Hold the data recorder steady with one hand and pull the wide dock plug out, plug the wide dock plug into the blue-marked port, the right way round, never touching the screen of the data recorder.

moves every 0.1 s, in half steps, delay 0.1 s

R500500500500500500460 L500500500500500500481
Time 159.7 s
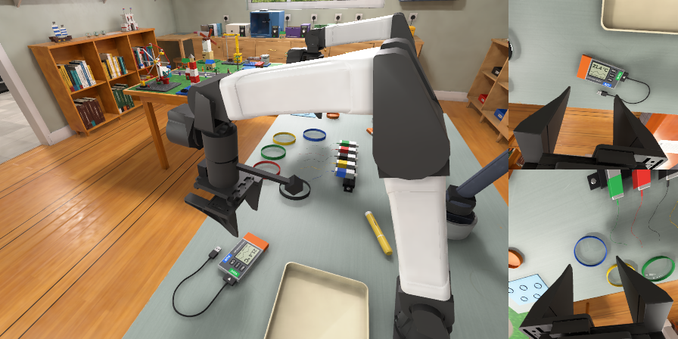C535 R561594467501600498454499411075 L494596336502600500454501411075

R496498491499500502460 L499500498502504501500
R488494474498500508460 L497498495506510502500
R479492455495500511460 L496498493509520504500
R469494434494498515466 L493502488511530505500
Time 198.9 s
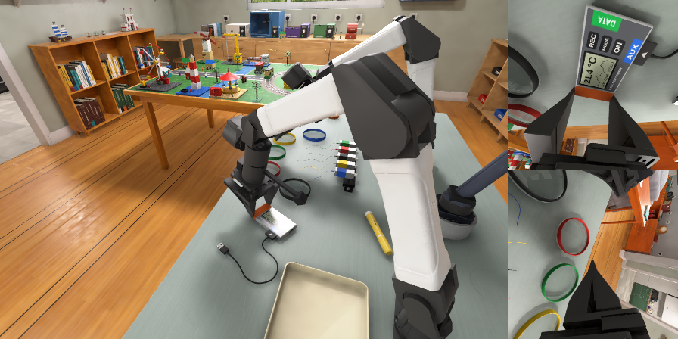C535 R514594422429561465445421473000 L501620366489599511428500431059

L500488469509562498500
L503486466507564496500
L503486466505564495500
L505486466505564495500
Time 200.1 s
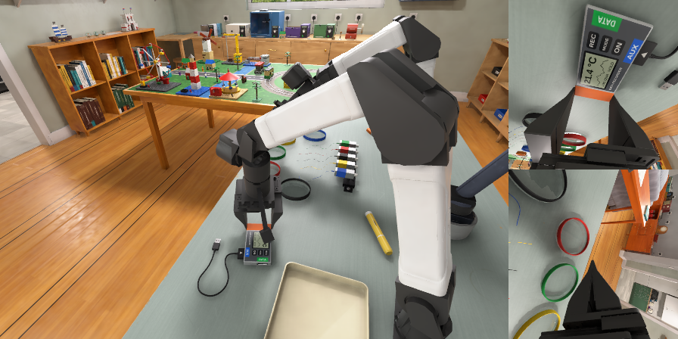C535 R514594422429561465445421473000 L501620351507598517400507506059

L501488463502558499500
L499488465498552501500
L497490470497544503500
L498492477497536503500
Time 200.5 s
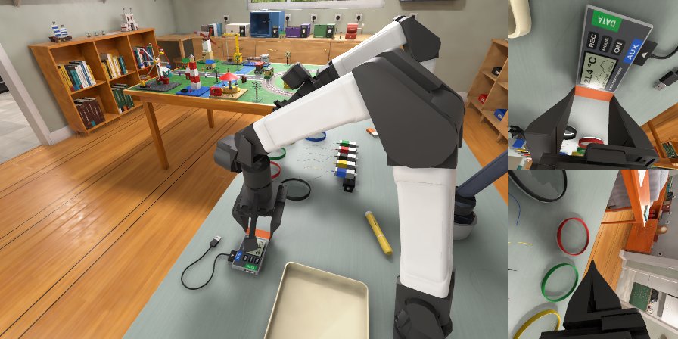C535 R514594422429561465445421473000 L501620346513598515405508529059

hold
hold
hold
hold
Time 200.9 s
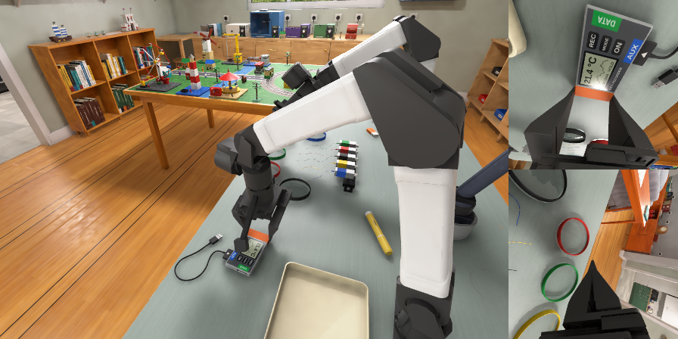C535 R514594423429561465445421473000 L500620345514598513409508540059

hold
hold
hold
hold
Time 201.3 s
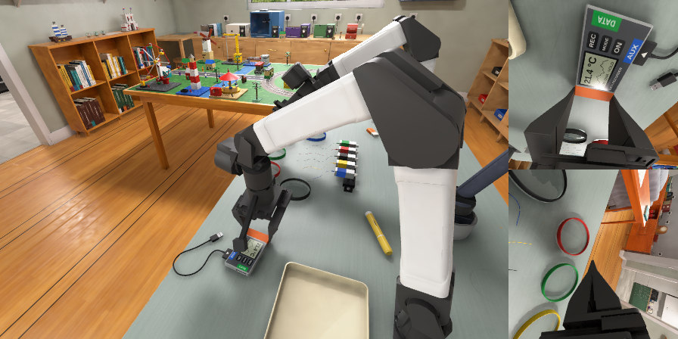C535 R514594423429561465445421473000 L500620345514598513409508541059

hold
hold
L500490485497502503515
hold
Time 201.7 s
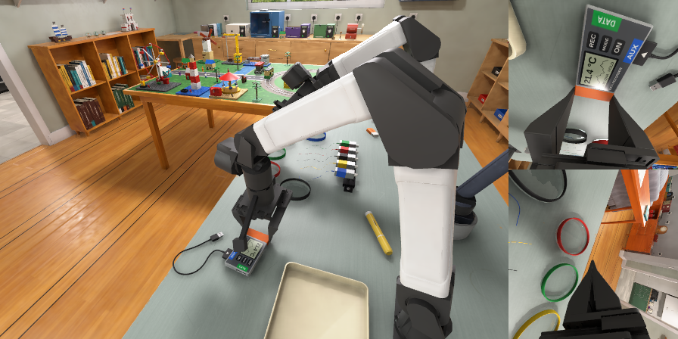C535 R514594423429561465445421473000 L500620345514598513409508541059

hold
L501492488
hold
hold
L500486492499500502500
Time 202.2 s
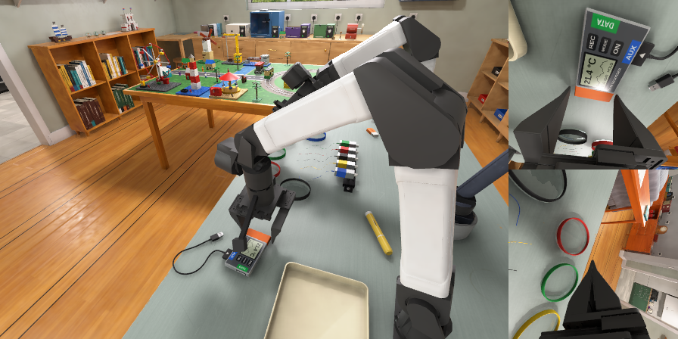C535 R514594423429561465446421473000 L500620345514598512409507542074

L492468498501496504500
L485448500501494504500
L484422500502494507500
L480398497
L484388490
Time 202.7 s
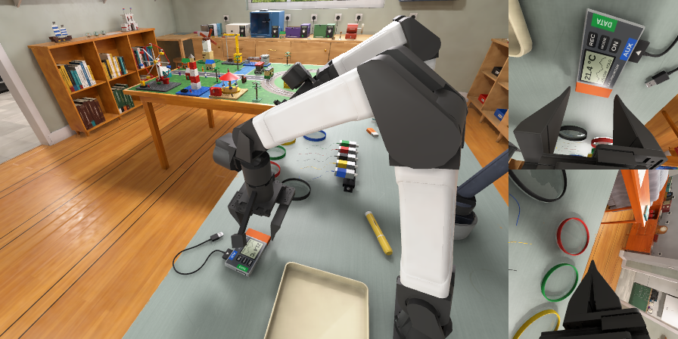C535 R514594423429561465446421473000 L499614346513598513409506541074

L492388482
L498402477
L503422474
L507446475
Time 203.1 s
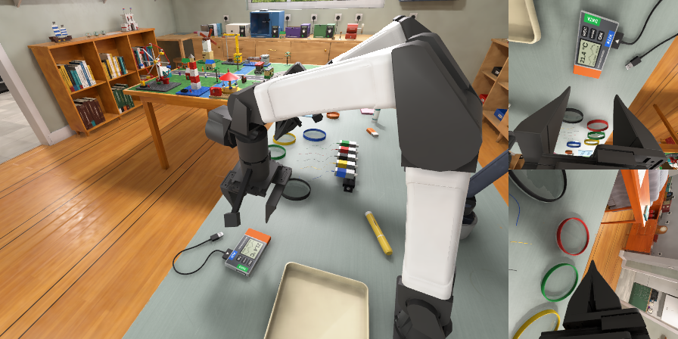C535 R514594423429561465446421473000 L496601345510598515408503539074

L507464479
hold
hold
R501474498500498506540
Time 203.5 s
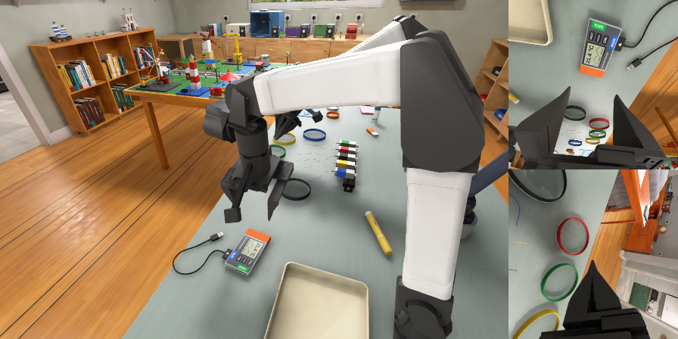C535 R514594423429561465446421473000 L498599343513598513408507539074

R501474498500498506540
R501474498500498506540
R501474498500498506540
R501474498500498506529
